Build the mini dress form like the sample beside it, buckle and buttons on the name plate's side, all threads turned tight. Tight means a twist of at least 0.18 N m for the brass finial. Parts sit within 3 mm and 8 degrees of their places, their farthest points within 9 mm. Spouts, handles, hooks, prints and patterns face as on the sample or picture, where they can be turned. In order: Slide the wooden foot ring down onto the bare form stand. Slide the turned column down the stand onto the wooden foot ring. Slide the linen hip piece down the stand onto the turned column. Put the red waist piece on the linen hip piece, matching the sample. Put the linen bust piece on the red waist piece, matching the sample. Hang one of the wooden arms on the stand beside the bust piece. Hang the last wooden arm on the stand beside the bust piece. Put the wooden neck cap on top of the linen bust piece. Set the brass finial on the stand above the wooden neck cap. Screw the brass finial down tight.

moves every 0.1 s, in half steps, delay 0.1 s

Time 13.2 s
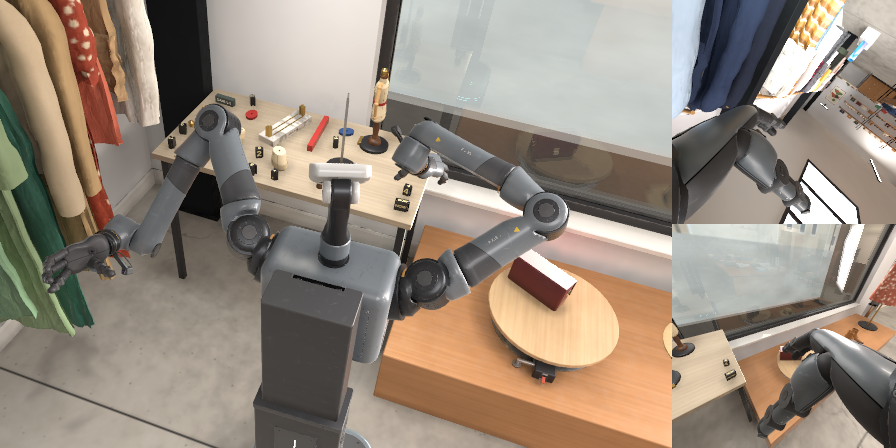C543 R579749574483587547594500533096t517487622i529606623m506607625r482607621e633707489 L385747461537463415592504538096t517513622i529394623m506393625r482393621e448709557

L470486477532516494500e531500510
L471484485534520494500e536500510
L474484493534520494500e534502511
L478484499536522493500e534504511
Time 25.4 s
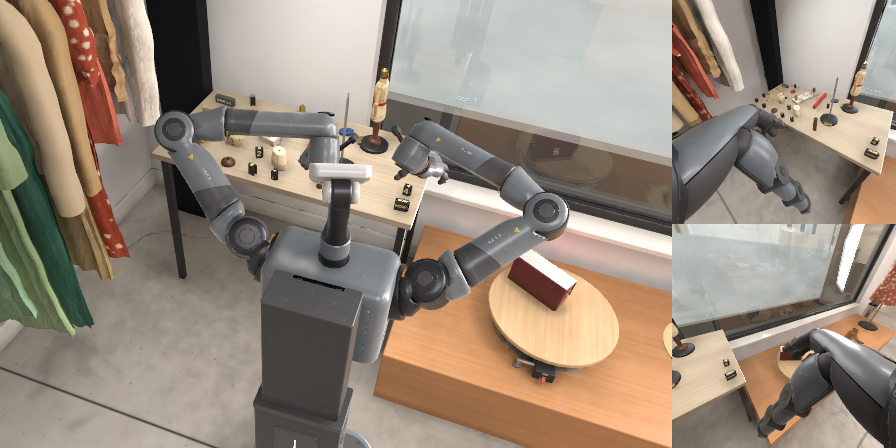C543 R579749575483587547594500533096t517487622i529606623m506607625r482607621e633707489 L516749574538587532564500423096t517513622i529394623m506400624r482396622e427703538

Lm500538456r503546451
Lm500515469r501520456
hold
hold
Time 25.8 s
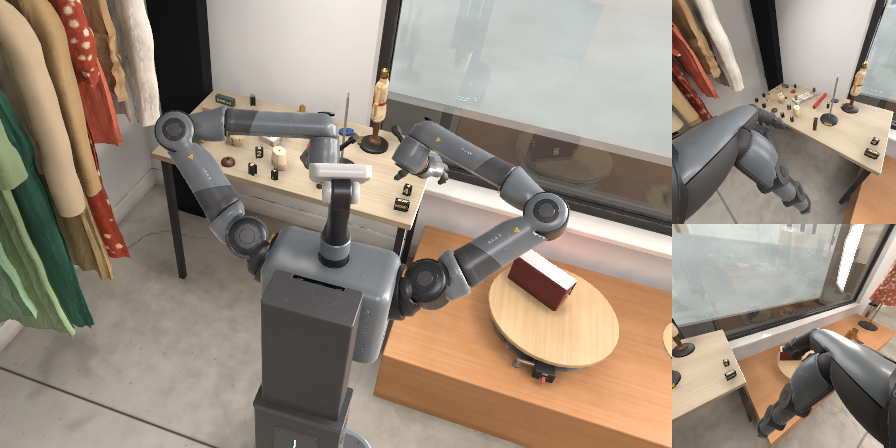C543 R579749575483587547594500533096t517487622i529606623m506607625r482607621e633707489 L516749574538587532564500423071t517513622i529395624m506456579r487459575e427703538

Lm500500499r500500497
Rm500497500 Lr500500499
Rm500480498r501487502
Rm500453484r503461495
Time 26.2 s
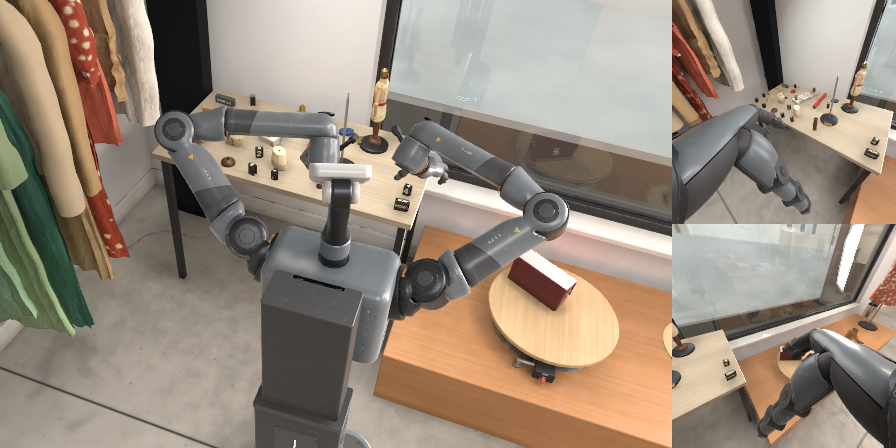C543 R579749575483587547594500533096t517487622i529606623m506604625r482606621e633707489 L516749574538587532564500423071t517513622i529395623m506456575r487460567e427703538

Ri500499500m500445461r505440469
Rm500462456r503451451
Rm500486469r501477456
Rm500497487r500495476
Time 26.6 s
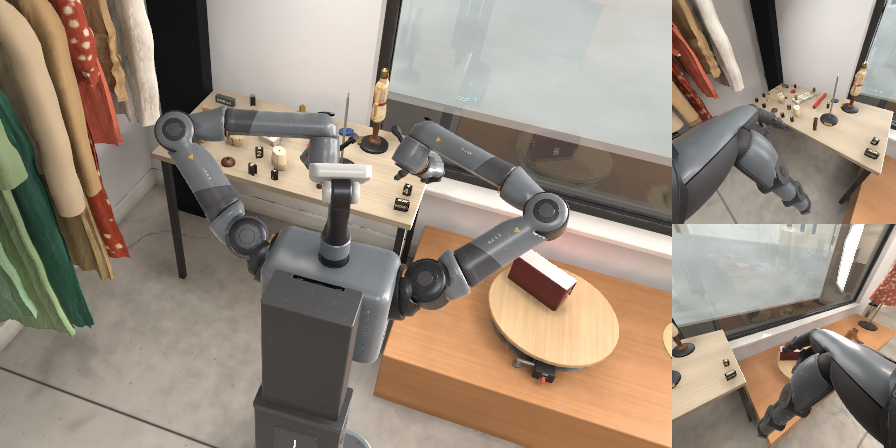C543 R579749575483587547594500533071t517487622i529605624m506545582r487541582e633707489 L516749574538587532564500423071t517513622i529395623m506456575r487460567e427703538

Rr500500492
Rr500500497
B502500502
B508500507
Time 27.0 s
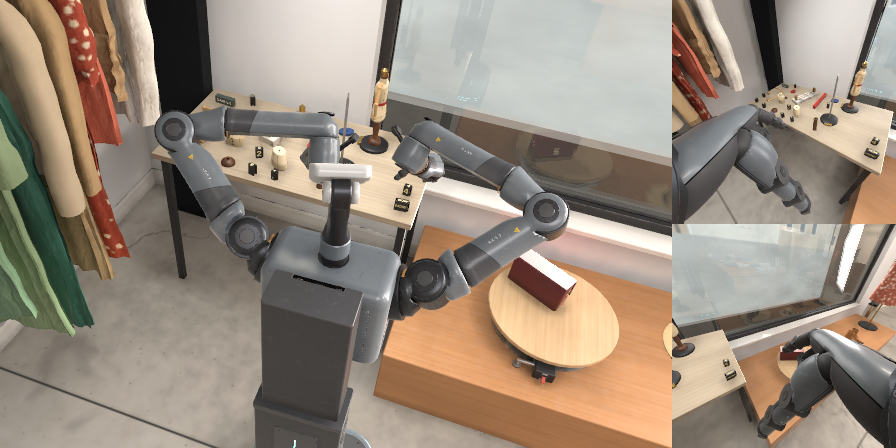C543 R579749575483587547594500533071t517487622i529605624m506544575r487540568e633707489 L516749574538587532564500423071t517513622i529395623m506456575r487460567e427703538

B516500515
B523501523
R499504509 L499504509 B530501530
B536501535
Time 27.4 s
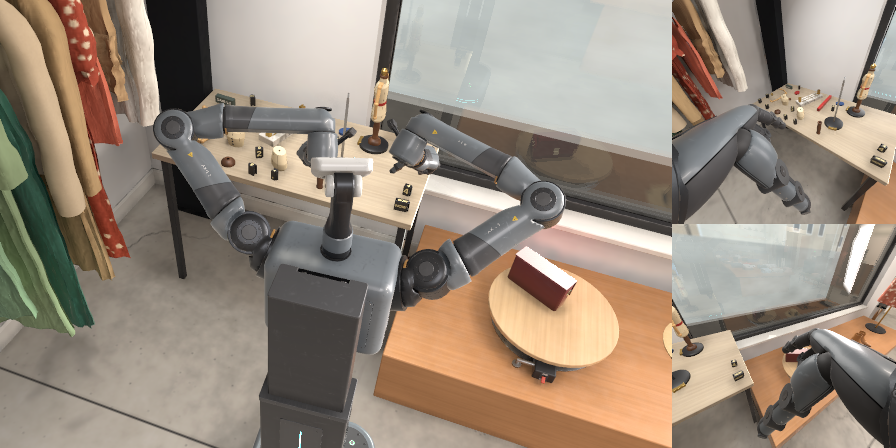C543 R575749585480587546592500538071t517487622i529605624m506544575r487540567e633707499 L512749581537587534568500426071t517513622i529395623m506456575r487460567e425703540

B543502539
B548502546
B553503550
R498502505 L497502503 B558503554
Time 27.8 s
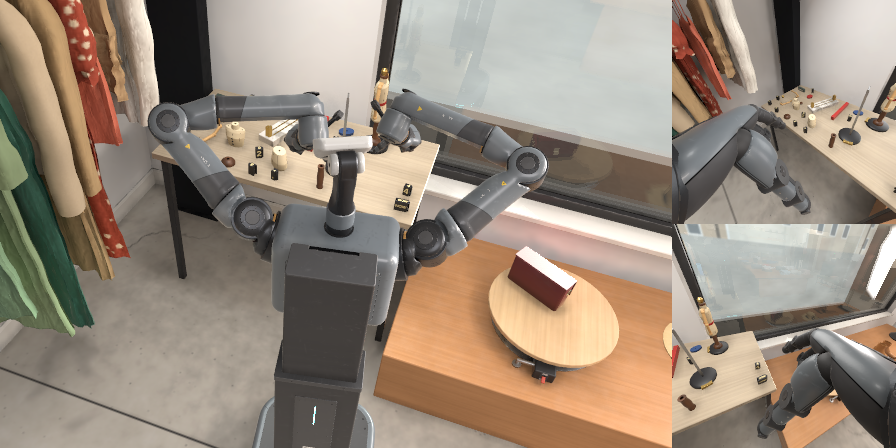C543 R563749610475587543587500550071t517487622i529605624m506544575r487540567e632707531 L501749598532587538577500436071t517513622i529395623m506456575r487460567e420703546

B563503558
B566504560
R496500501 B568504564
B569504566
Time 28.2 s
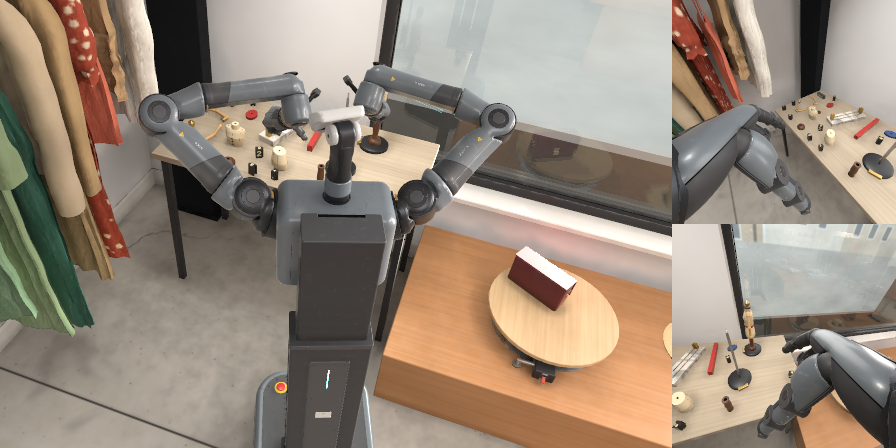C543 R540749644467587538576501565071t517487622i529605624m506544575r487540567e623707577 L482749621524587543587500451071t517513622i529395623m506456575r487460567e412703554

R497498499502500499500 B571505566
B572505567
B571505565
B570504563
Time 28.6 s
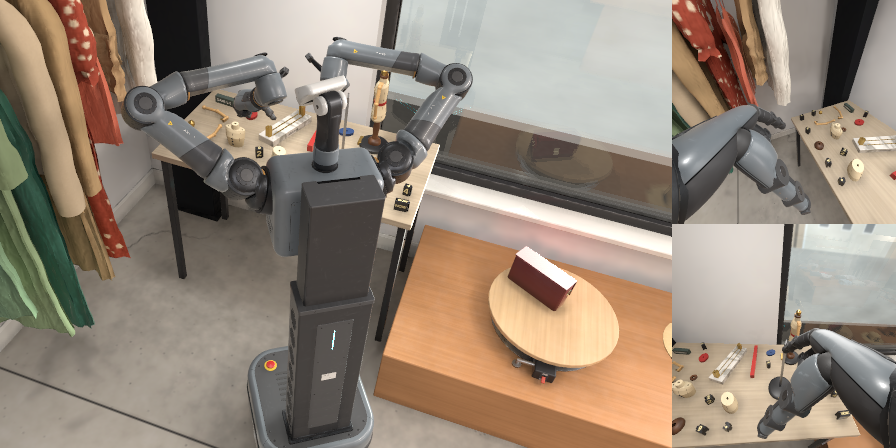C543 R508749676460587531561500579071t517487622i529605623m506544575r487540567e602707627 L455749641515587548595500470071t517513622i529395623m506456575r487460567e401703561

B568504563
B565504561
B562504559
B558504553
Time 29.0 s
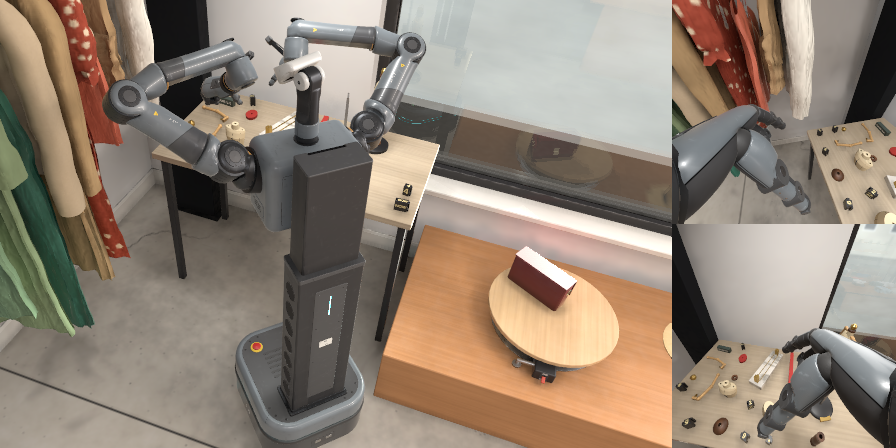C543 R472749699455587522545500589071t517487622i529605624m506544575r487540567e574707670 L427749655506587549599500489071t517513622i529395623m506456575r487460567e389703566

B553503548
B548503543
B542502538
B536502533
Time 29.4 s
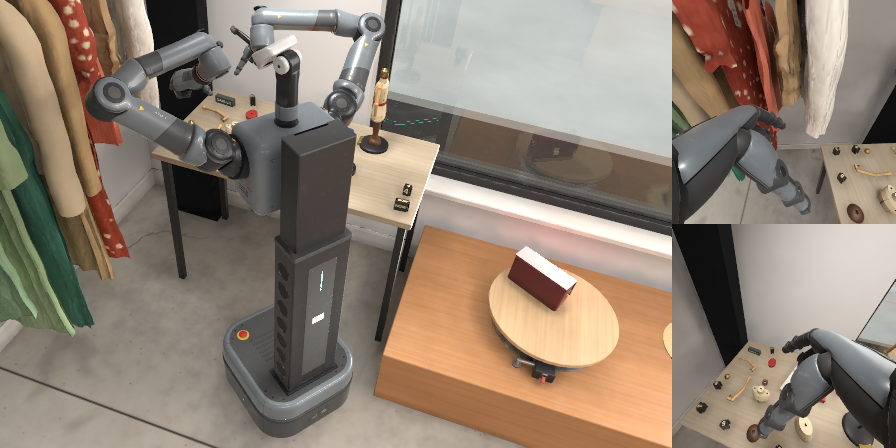C543 R441749712453587515531500595071t517487622i529605624m506544575r487540567e545707700 L403749662498587550600500503071t517513622i529395623m506456575r487460567e379703569

L503498497 B529502526
B522501519
R505498496 B515501511
R507498497 L506498498 B508501505
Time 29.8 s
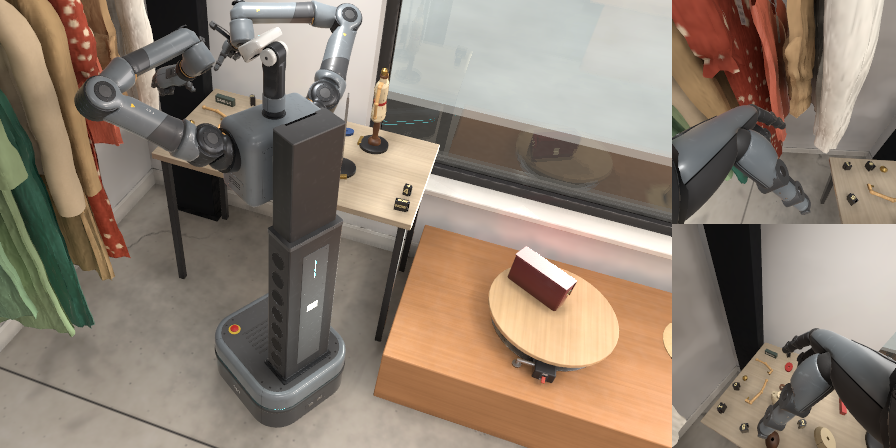C543 R425749717452587512524500597071t517487622i529605624m506544575r487540567e527707714 L391749664495587550599500511071t517513622i529395623m506456575r487460567e373703569

B502501501
B500501495
B500501488
B500501480
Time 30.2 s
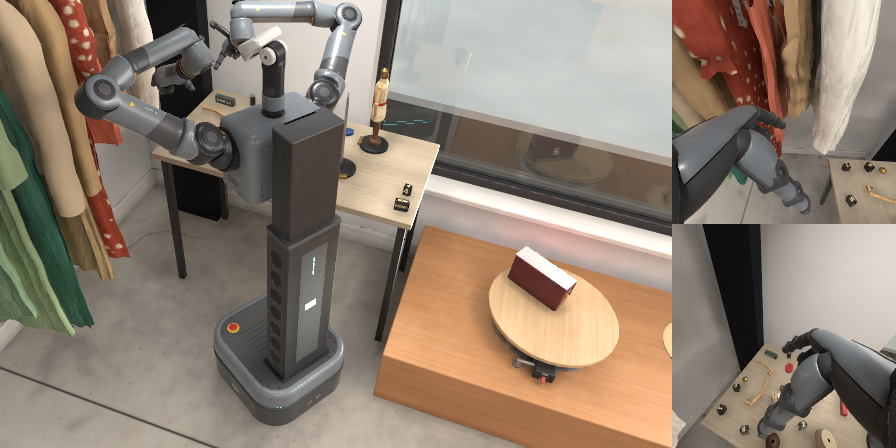C543 R426749718451587512524500597071t517487622i529605624m506544575r487540567e526707716 L391749665495587550599500510071t517513622i529395623m506456575r487460567e371703571

R500502504 L500500504 B500501472
B500501465
B500501458
R504498499 B500501452
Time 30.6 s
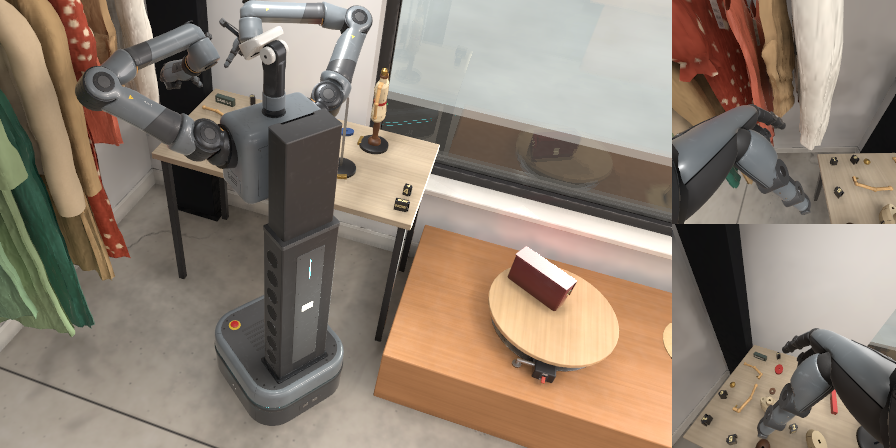C543 R436749724453587517533500594071t517487622i529605624m506544575r487540567e535707712 L397749674500587550600500501071t517513622i529395623m506456575r487460567e369703580

L502500499 B500501446
L500500500500502500500 B500501440
L501500502 B500501435
R503500501 B501501431
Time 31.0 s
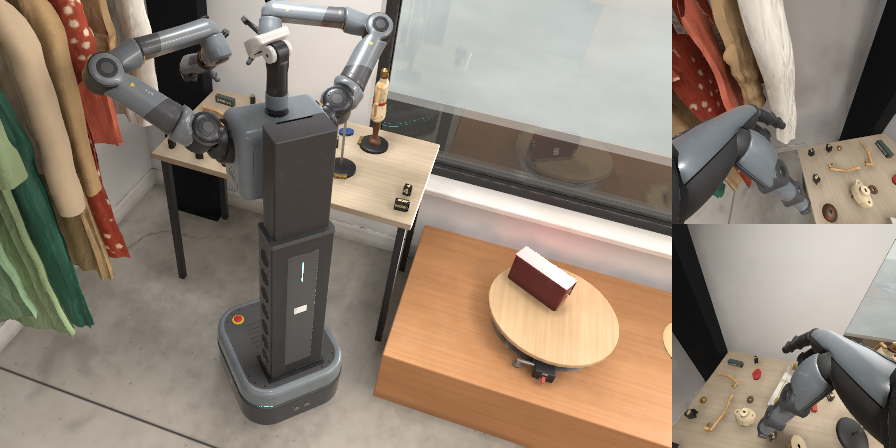C543 R457749729456587525549500587071t517487622i529605624m506544575r487540567e552707702 L410749688508587549599500483071t517513622i529395623m506456575r487460567e367703599

R503500501500502500500 B501501427
R502500499 B501501423
B501501420
B501501418
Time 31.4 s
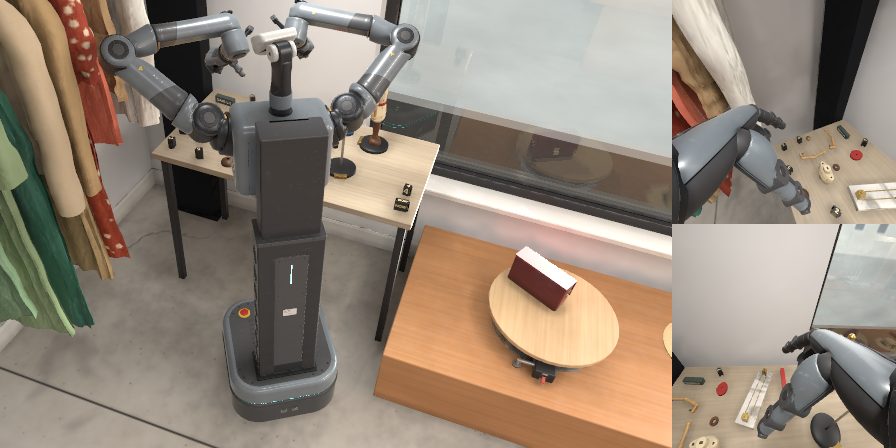C543 R486749732463587534568500574071t517487622i529605624m506544575r487540567e572707685 L431749702519587546592500462071t517513622i529395623m506456575r487460567e369703624

B501501417
B501501416
B501501416
B501501416
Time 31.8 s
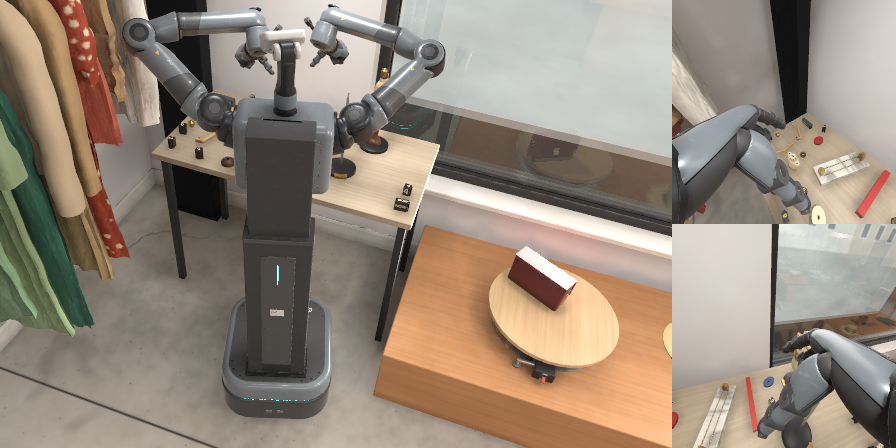C543 R518749728473587542584500555071t517487622i529605624m506544575r487540567e589707661 L457749712530587540580500440071t517513622i529395623m506456575r487460567e377703652

B501501417
B501502419
B501502422
B501502425
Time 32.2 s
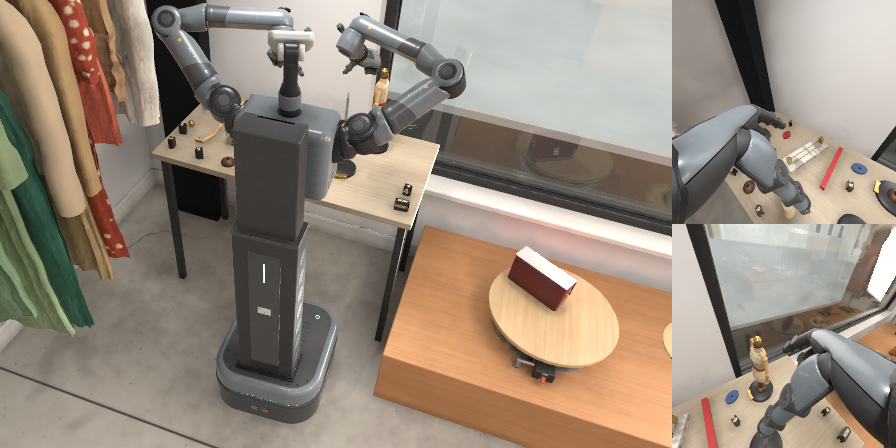C543 R548749715484587547595500532071t517487622i529605624m506544575r487540567e600707632 L485749715539587531563500422071t517513622i529395623m506456575r487460567e393703677

B502502429
B502502433
B501502437
B501502442
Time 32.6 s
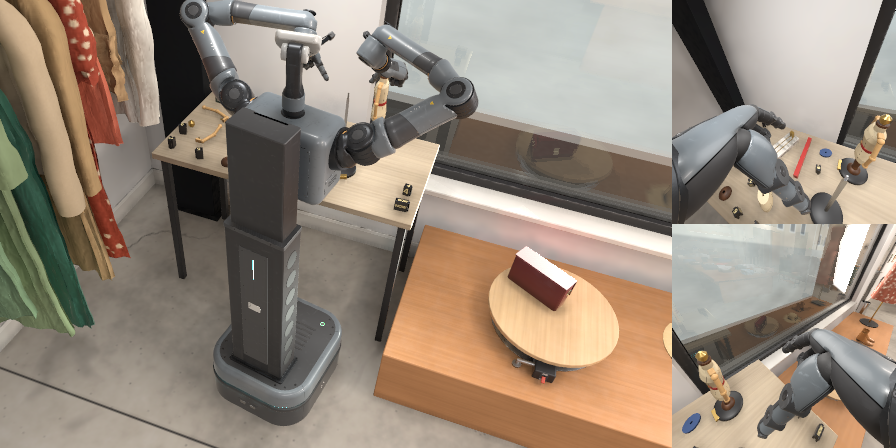C543 R570749699494587550599500511071t517487622i529605624m506544575r487540567e603707607 L508749713545587522545500411071t517513622i529395623m506456575r487460567e411703695

B501502450
L497500499 B501502456
B501502461
R499500503 B501502468
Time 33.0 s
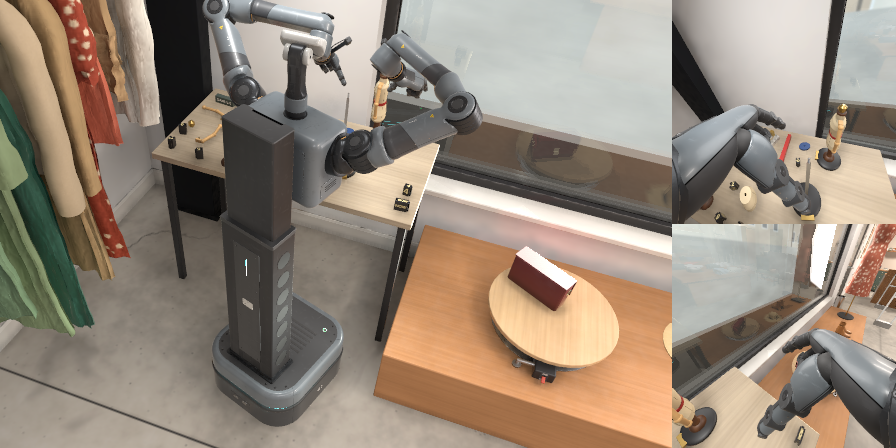C543 R583749685502587550600500496071t517487622i529605624m506544575r487540567e602707588 L524749707547587515531500405071t517513622i529395623m506456575r487460567e426703706

R499500503 B500502475
B500502483
R496498501500498500500 L496498501 B500502490
L496500501
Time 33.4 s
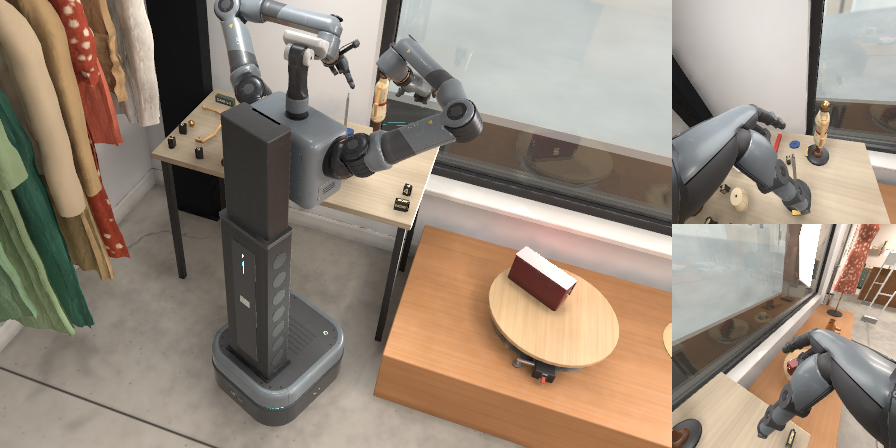C543 R589749678505587550599500490071t517487622i529605624m506544575r487540567e601707579 L532749704548587512524500403071t517513622i529395623m506456575r487460567e435703710

hold
L500500500
L500500500500498500500
hold
